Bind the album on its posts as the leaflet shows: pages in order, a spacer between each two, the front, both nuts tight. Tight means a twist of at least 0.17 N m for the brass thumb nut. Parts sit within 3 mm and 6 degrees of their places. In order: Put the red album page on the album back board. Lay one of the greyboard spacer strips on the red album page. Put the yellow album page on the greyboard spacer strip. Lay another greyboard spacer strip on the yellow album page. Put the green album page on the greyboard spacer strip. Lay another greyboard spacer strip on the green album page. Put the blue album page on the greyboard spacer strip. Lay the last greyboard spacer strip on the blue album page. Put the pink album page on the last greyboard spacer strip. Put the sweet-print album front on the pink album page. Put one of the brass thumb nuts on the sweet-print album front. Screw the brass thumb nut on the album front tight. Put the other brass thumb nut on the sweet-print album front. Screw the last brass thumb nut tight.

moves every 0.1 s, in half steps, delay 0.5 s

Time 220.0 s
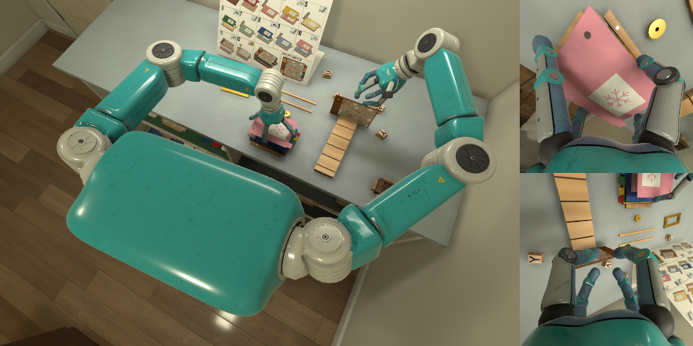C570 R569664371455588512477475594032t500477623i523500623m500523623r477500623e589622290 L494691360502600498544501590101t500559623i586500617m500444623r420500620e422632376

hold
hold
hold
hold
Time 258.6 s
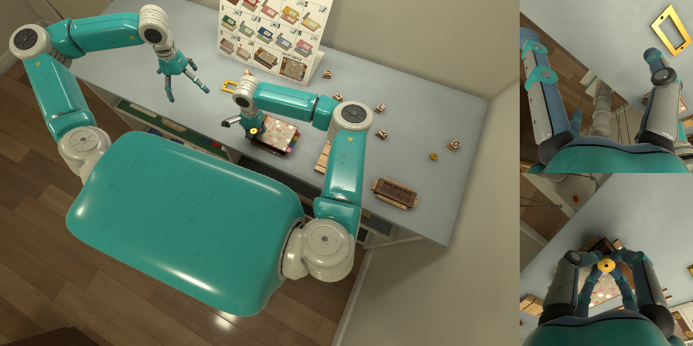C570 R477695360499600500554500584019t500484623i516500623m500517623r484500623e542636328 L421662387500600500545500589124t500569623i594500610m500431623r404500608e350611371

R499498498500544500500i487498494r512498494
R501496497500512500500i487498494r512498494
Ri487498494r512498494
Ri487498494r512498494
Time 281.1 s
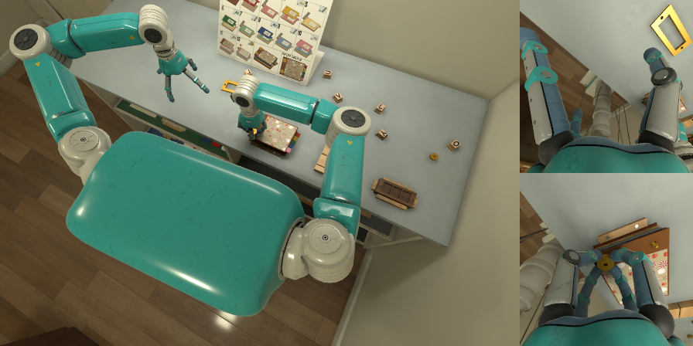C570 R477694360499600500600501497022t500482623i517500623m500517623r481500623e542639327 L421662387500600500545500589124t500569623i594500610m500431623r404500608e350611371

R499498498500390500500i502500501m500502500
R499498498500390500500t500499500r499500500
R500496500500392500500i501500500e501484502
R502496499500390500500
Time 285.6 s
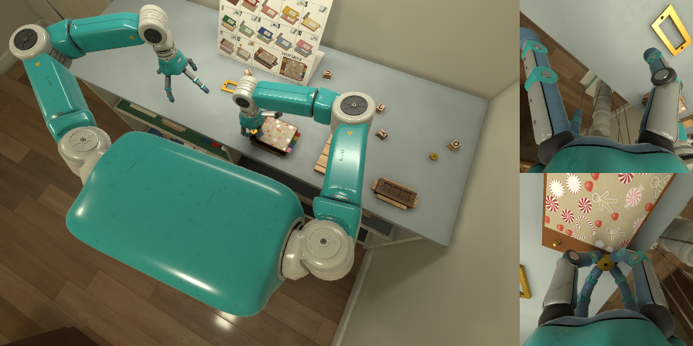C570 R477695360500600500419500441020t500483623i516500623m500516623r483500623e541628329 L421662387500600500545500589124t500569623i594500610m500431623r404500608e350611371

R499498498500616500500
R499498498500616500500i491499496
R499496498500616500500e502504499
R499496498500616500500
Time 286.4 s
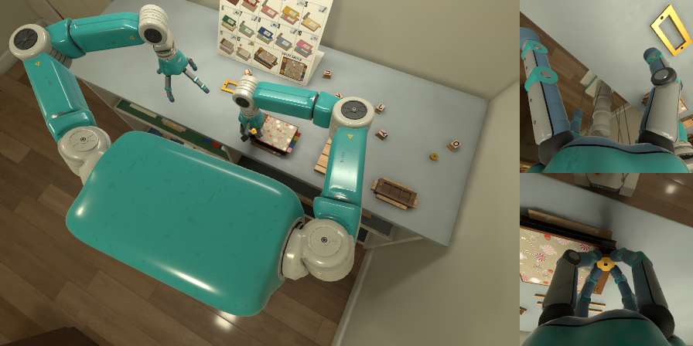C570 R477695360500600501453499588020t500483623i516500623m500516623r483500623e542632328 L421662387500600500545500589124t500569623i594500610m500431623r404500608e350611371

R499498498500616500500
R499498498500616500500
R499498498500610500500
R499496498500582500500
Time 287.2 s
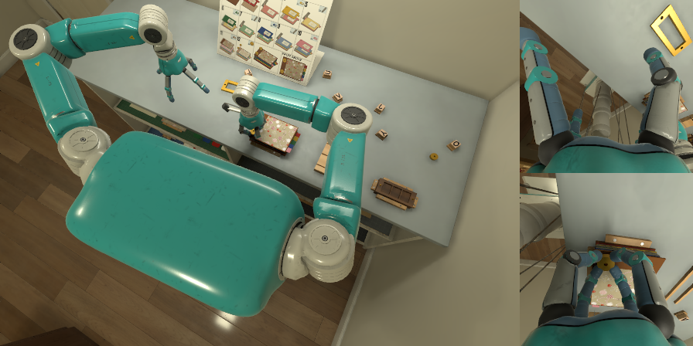C570 R477695360500600500597500525020t500483623i516500623m500516623r483500623e542638327 L421662387500600500545500589124t500569623i594500610m500431623r404500608e350611371

Ri488499494m500488494r512499494
Rt500506497i490499495m500491495r510499495
Rt500502499i497500499m500497499r503500499
R499496498500494500500t500499500i501500500m500501500r499500500
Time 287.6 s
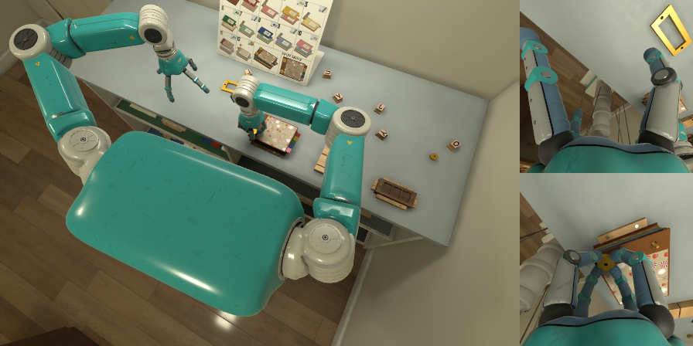C570 R477695360500600500600500493020t500483623i516500623m500516623r484500623e541640327 L421662387500600500545500589124t500569623i594500610m500431623r404500608e350611371

R499496498500454500500t500497500i502500500m500502500r498500500e504484502
R499498498500412500500t500496500i503500500m500503500r497500500
R499498498500390500500
R499498498501386502500t500499500i502500500m500502500r498500500
R502498499501384502500i502500500m500503500r498500500
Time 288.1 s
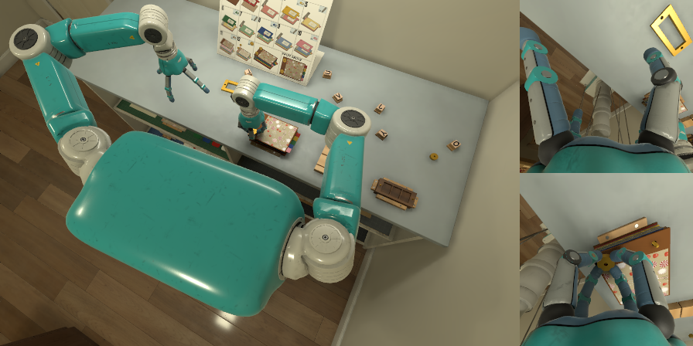C570 R477695360500600500600500492020t500483623i517500623m500516623r483500623e541640327 L421662387500600500545500589124t500569623i594500610m500431623r404500608e350611371

R501498497500384500500
R499498498500384500500e499482503
R499496498500384500500i501500500
R500496500500386500500
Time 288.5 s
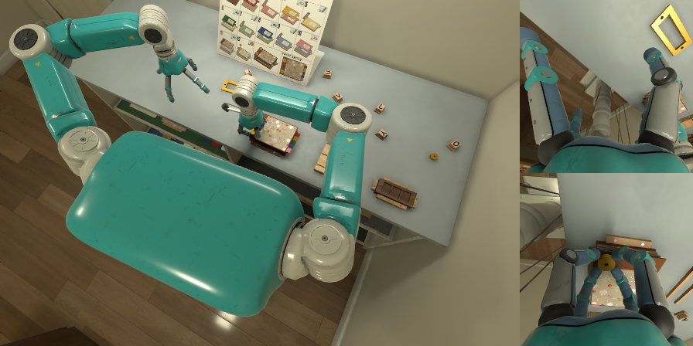C570 R477695360500600500584500554027t500479623i519500623m500519623r480500623e541637328 L421662387500600500545500589124t500569623i594500610m500431623r404500608e350611371

R499498498500386500500t500499501
R500498500501384502500
R502498499501386502500e499488503
R501496497500386500500
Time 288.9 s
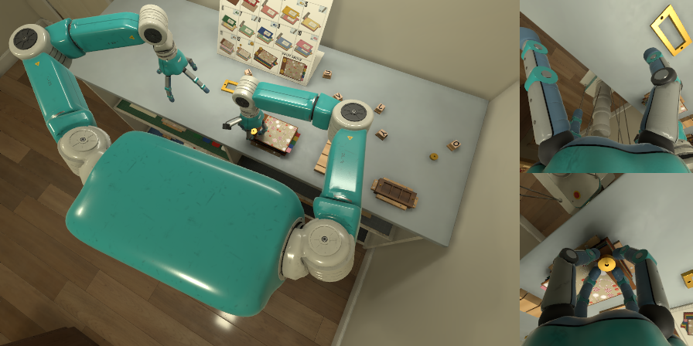C570 R477695360500600500504500600029t500479623i521500623m500522623r479500623e542633328 L421662387500600500545500589124t500569623i594500610m500431623r404500608e350611371

R499496498502384499500
R499498498500384500500
R499498498500384500500
R499498498500386500500e501486502
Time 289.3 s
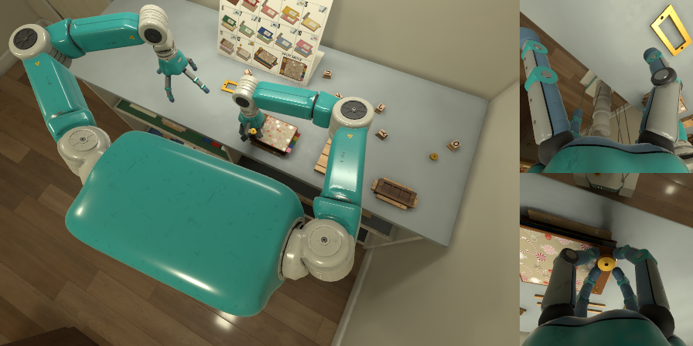C570 R477695360499600500436499577030t500478623i522500623m500522623r479500623e542632328 L421662387500600500545500589124t500569623i594500610m500431623r404500608e350611371

R499496498501384502500
R500496500500384500500
R500496500500392500500t500505500i495500500m500496500r505500500
R499498498500432500500t500506500m500495500r506500500
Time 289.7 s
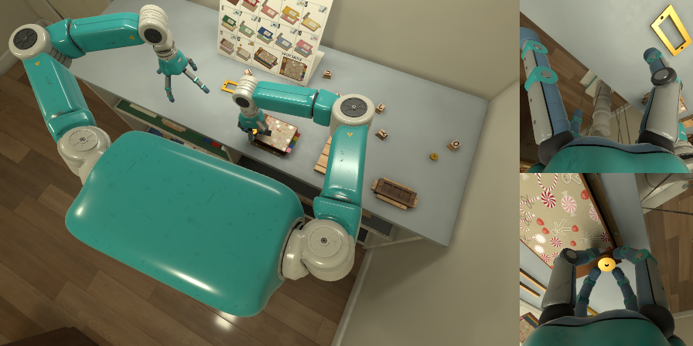C570 R477695360500600500400500502031t500478624i522500623m500522623r479500623e541630329 L421662387500600500545500589124t500569623i594500610m500431623r404500608e350611371

Rt500506500i495500500m500495500
R501498497500496500500t500506500i494500500m500495500r501500500
Rt500503499i497500499m500497499r505500498
Rt500506496i492500496m500491496r510500495
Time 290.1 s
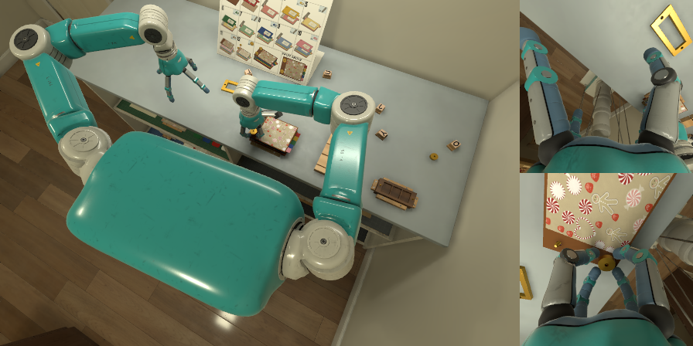C570 R477695360500600500432500426030t500478624i522500623m500522623r479500623e541628329 L421662387500600500545500589124t500569623i594500610m500431623r404500608e350611371

Rt500507496i490500495m500489495r513500494
R499498498t500507496i491500495
R499498498502508499500m500490495
R499498498502546499500
R499496498500584500500r511500495
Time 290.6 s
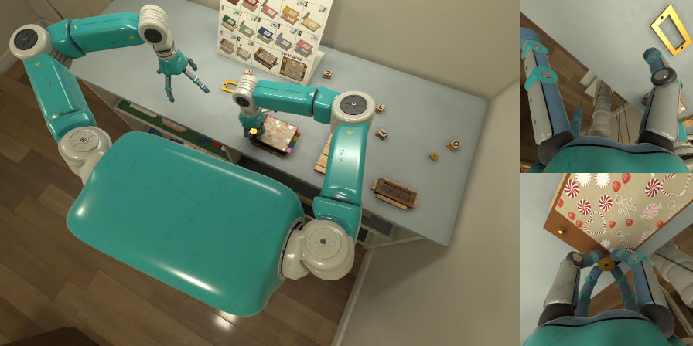C570 R477695360500600500448500414021t500484623i516500623m500518624r482500624e541628329 L421662387500600500545500589124t500569623i594500610m500431623r404500608e350611371

R499496498500578500500e502498499
R499496498500554500500
R499496498500540500500
R499496498500538500500t500507497i489500495m500489495r511500495
R499496498500538500500t500508496i488500494m500488494r513500494
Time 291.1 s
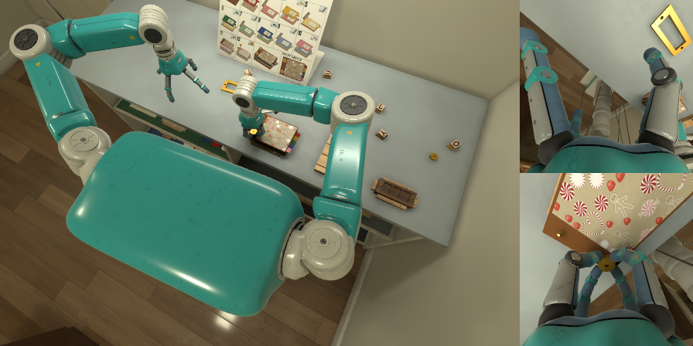C570 R477695360500600500437500422020t500484623i517500623m500518623r483500623e541628329 L421662387500600500545500589124t500569623i594500610m500431623r404500608e350611371

R499496498500538500500t500509496m500487494
R499496498500538500500
R499496498500538500500
R499496498500538500500
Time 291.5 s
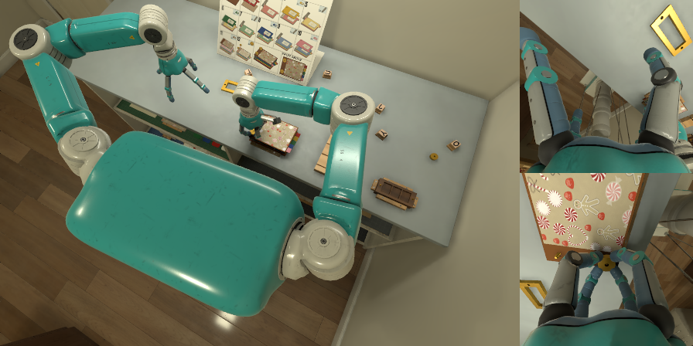C570 R477695360500600500408500461019t500484623i516500623m500517623r484500623e541628329 L421662387500600500545500589124t500569623i594500610m500431623r404500608e350611371

R499496498500536500500
R499496498500538500500
R499496498500538500500
R499496498500538500500
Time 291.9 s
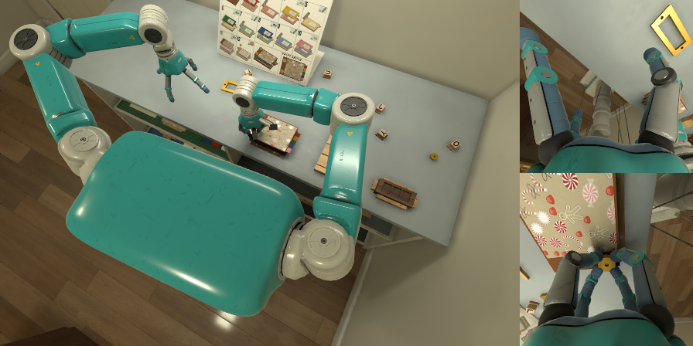C570 R477695360500600500401500485019t500485623i516500622m500516622r484500623e541629329 L421662387500600500545500589124t500569623i594500610m500431623r404500608e350611371

R499496498500538500500
R499496498500538500500e500496500
R499496498500538500500
R501496497500538500500
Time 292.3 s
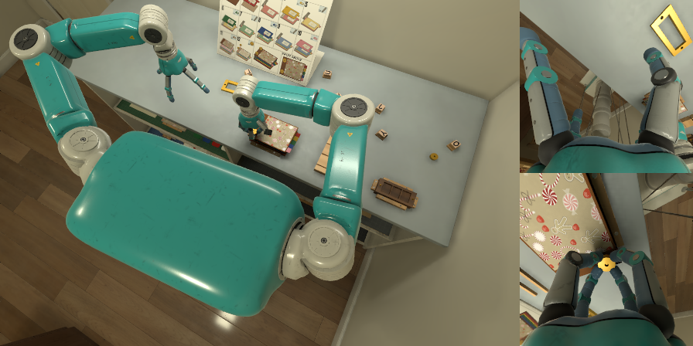C570 R477695360499600500401500517019t500485623i516500622m500516622r484500623e541630329 L421662387500600500545500589124t500569623i594500610m500431623r404500608e350611371

R501498497500536500500
R499498498500528500500
R499496498500518500500
R499496498500514500500
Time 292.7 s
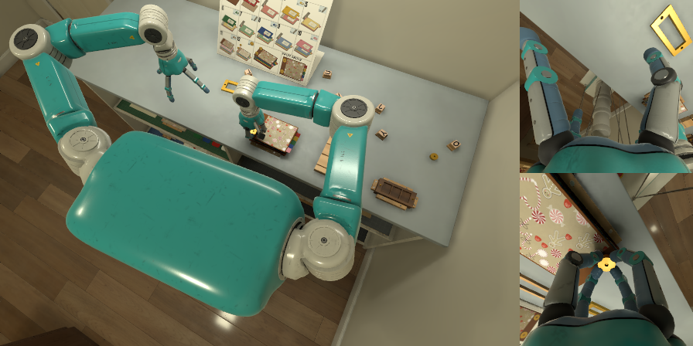C570 R477695360499600500408499540018t500485623i516500622m500516622r484500623e541630329 L421662387500600500545500589124t500569623i594500610m500431623r404500608e350611371

R499496498500514500500
R499496498500514500500
R499496498500512500500
R499496498502512499500
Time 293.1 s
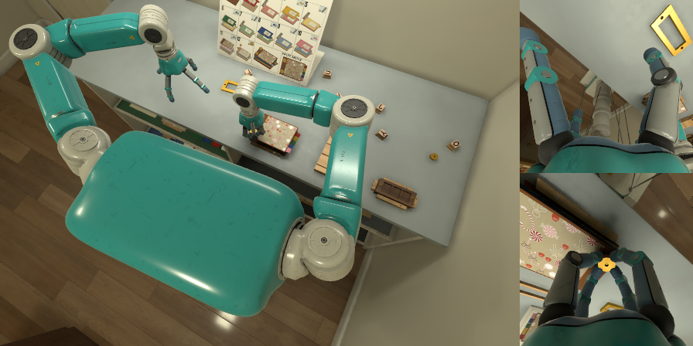C570 R477695360499600500421499561018t500485623i516500622m500516622r484500623e542631329 L421662387500600500545500589124t500569623i594500610m500431623r404500608e350611371

R499496498502514499500
R499496498500514500500
R499496498500514500500
R499496498500514500500
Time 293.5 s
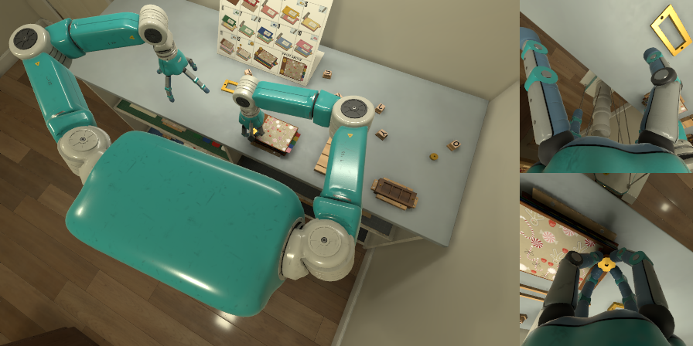C570 R477695360499600500428499569018t500485623i516500622m500516623r484500623e542631329 L421662387500600500545500589124t500569623i594500610m500431623r404500608e350611371

R499496498500514500500
R499496498500524500500
R499498498500500500500
hold
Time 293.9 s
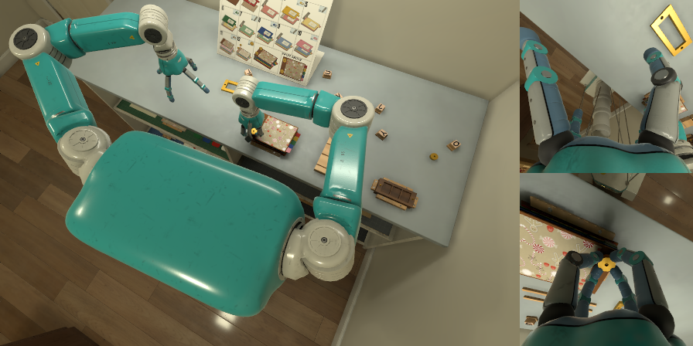C570 R477695360500600500434499575018t500485623i516500622m500516623r484500623e541631329 L421662387500600500545500589124t500569623i594500610m500431623r404500608e350611371

hold
hold
hold
R499496498500510500500
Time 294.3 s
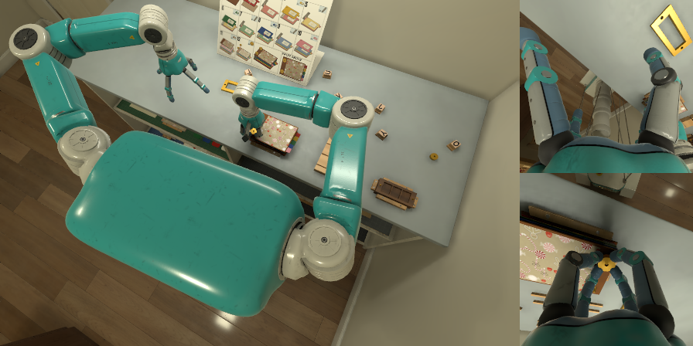C570 R477695360500600500444500583019t500485623i516500622m500516623r484500623e541632329 L421662387500600500545500589124t500569623i594500610m500431623r404500608e350611371

R499496498500522500500t500513493i483500491m500482490r519500490
R499498498500526500500t500514492i481500490m500481489r520500488
R499496498500524500500m500480489r521500488
R499496498500524500500
R499496498500524500500
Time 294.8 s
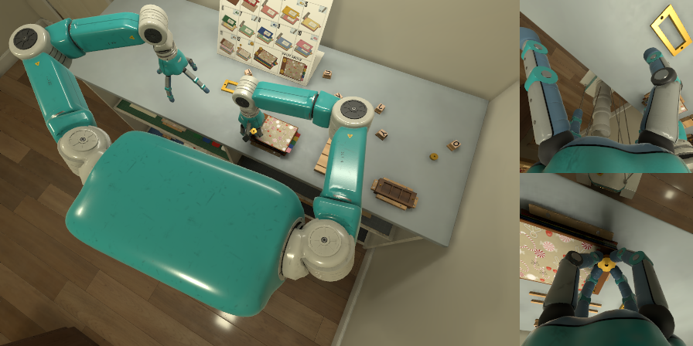C570 R477695360500600500439500579018t500485623i516500622m500516622r484500623e541632329 L421662387500600500545500589124t500569623i594500610m500431623r404500608e350611371

R499496498500524500500
R499496498500526500500
R499496498500526500500
R499496498502524499500
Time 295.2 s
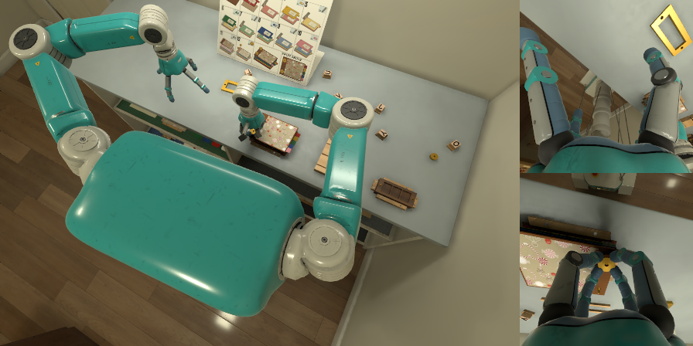C570 R477695360500600500454500589018t500485623i516500622m500516622r484500623e541633328 L421662387500600500545500589124t500569623i594500610m500431623r404500608e350611371

R499496498502524499500
R499496498500524500500
R499496498500522500500
R499496498500520500500
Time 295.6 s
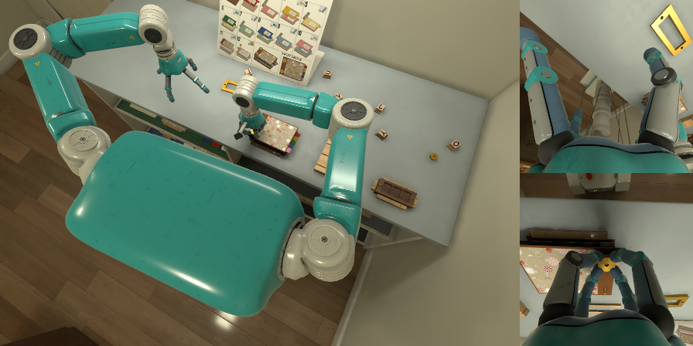C570 R477695360500600500470500596018t500485623i516500622m500516622r484500623e541633328 L421662387500600500545500589124t500569623i594500610m500431623r404500608e350611371

R499496498500516500500
R499496498500512500500
R499496498500508500500
hold
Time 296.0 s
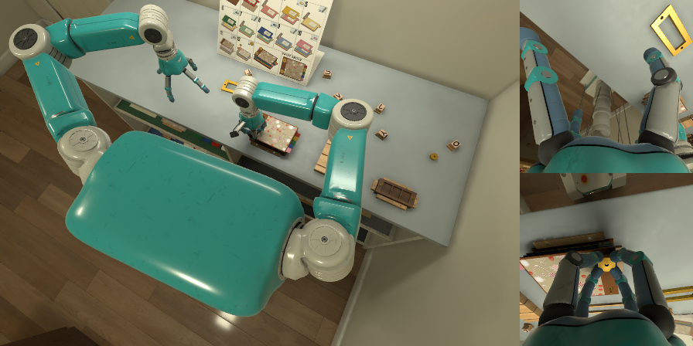C570 R477695360500600500486500599018t500485623i516500622m500516622r484500623e541634328 L421662387500600500545500589124t500569623i594500610m500431623r404500608e350611371

hold
Rt500511494i485500492m500485492r516500492
Rt500504498i495500498m500495498r506500498
Rt500499500i501500500m500501500r499500500
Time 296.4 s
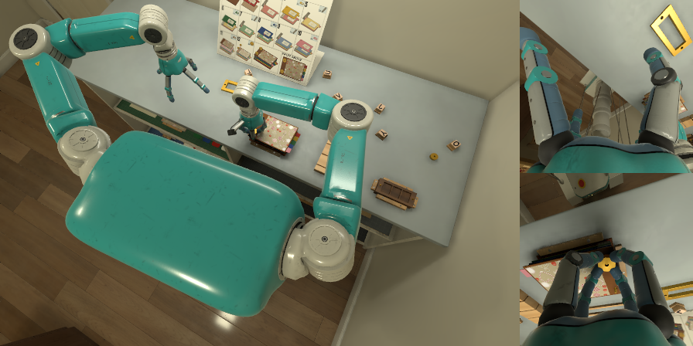C570 R477695360500600500496500600018t500485623i516500622m500516622r484500623e541634328 L421662387500600500545500589124t500569623i594500610m500431623r404500608e350611371

Rt500498500i502500500m500502500r498500500
Rt500497500i503500500m500503500r497500500
Rt500497500i503500500m500503500r497500500
Ri503500500
Rt500498500r498500500
Rt500498500
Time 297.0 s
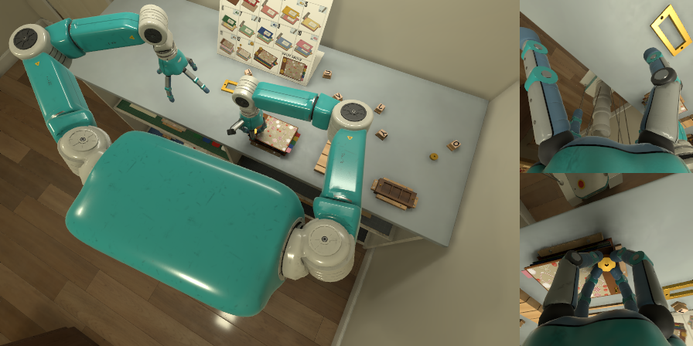C570 R477695360500600500497500600021t500483623i517500623m500518623r483500624e541634328 L421662387500600500545500589124t500569623i594500610m500431623r404500608e350611371

Ri501500500m500501500
hold
R502486499t500499500
R505472497500502500500e505482501
R522454487500518500500r499500499e526472496
R544444476500536500500t500496500i504500500m500504500r495500499e550472487
R572448464500554500500r496500500e577476473
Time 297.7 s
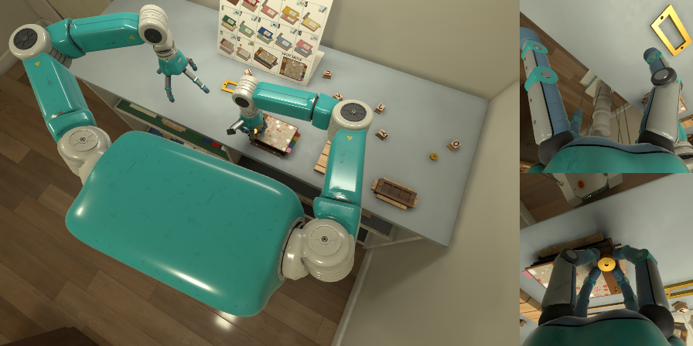C570 R477695360500600500497500600030t500479623i521500623m500521623r479500623e541634328 L421662387500600500545500589124t500569623i594500610m500431623r404500608e350611371

R593458457500568500500
R600462452500576500500
R600462450500578500500r499500500
R600464450499576498500
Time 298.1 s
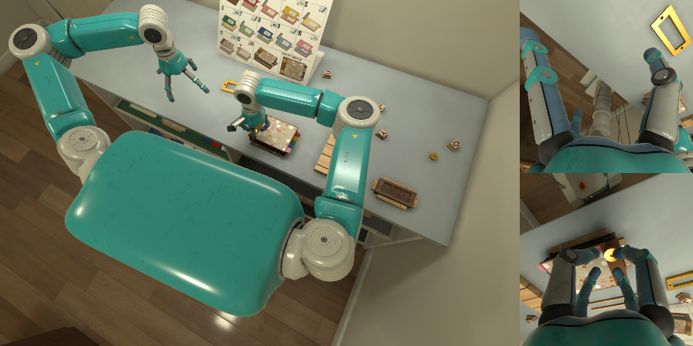C570 R482686358500600500510500599032t500477623i522500623m500522623r478500623e547629327 L421662387500600500545500589124t500569623i594500610m500431623r404500608e350611371

R600462450499576498500
R599462451497578499500
R599462451498578501500
R600464450500576500500e563462402
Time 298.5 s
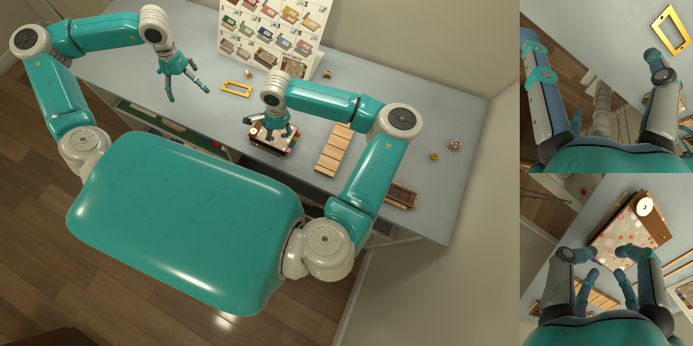C570 R502678348499600501560500580038t500474623i525500623m500526623r475500623e568625316 L421662387500600500545500589124t500569623i594500610m500431623r404500608e350611371

R595464453499572498500
R576470464499560498500
R552480474499542498500
R527488486500522500500
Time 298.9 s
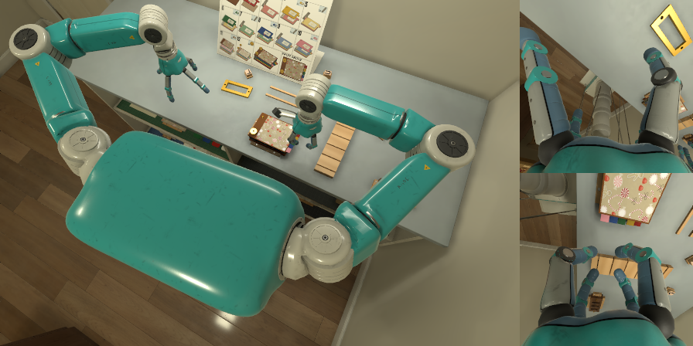C570 R524671338499600501594500535038t500474623i525500623m500526623r474500623e585620298 L421662387500600500545500589124t500569623i594500610m500431623r404500608e350611371

R509494495
hold
hold
R526504501499498498500
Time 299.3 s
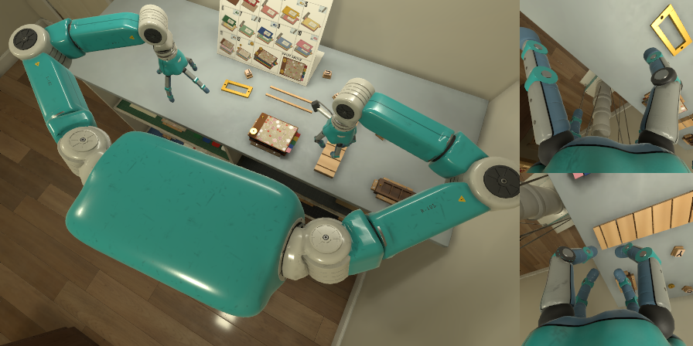C570 R540665330500600501600500494038t500474623i525500623m500526623r474500623e593615283 L421662387500600500545500589124t500569623i594500610m500431623r404500608e350611371

R557512506500496500500
R587520506500494500500
R606524509500494500500
R616528511500494500500
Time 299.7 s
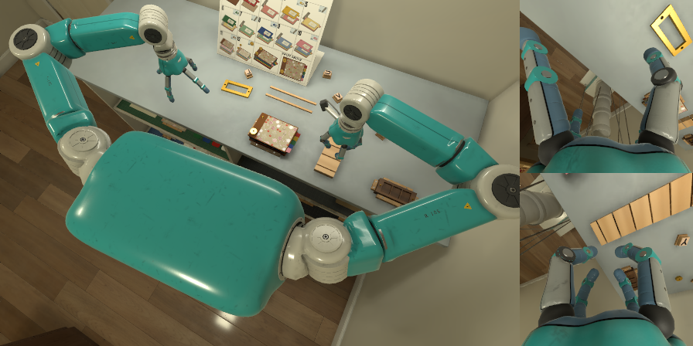C570 R542665329500600501599500488038t500474623i525500623m500526623r474500623e594613279 L421662387500600500545500589124t500569623i594500610m500431623r404500608e350611371

R616528511500494500500
R616528511500494500500
R616528511502492499500
R617528510502492499500
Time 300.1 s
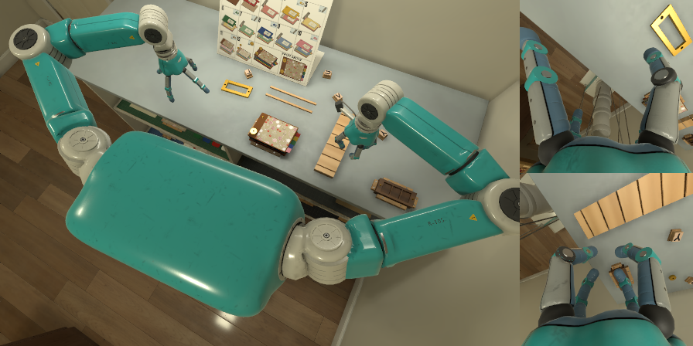C570 R559669331500600500600500492038t500474623i525500623m500526623r474500623e597614269 L421662387500600500545500589124t500569623i594500610m500431623r404500608e350611371

R617526510502494499500
R616526511499494498500e499512514
R616528511499492498500e496516525
R614528512502492499500e495522531
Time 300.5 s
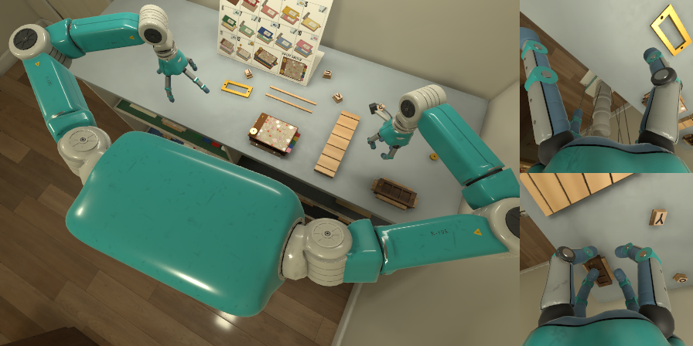C570 R581675333499600500600501496038t500474623i525500623m500526623r474500623e598615264 L421662387500600500545500589124t500569623i594500610m500431623r404500608e350611371

R613530510502494499500
R598538509500494500500
R574546507
R541544503501498497500
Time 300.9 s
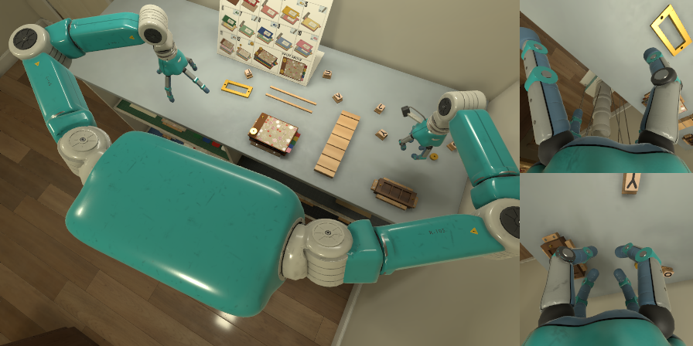C570 R606681336500600500600500501038t500474623i525500623m500526623r474500623e598618264 L421662387500600500545500589124t500569623i594500610m500431623r404500608e350611371

R514532501
R502516499
hold
hold
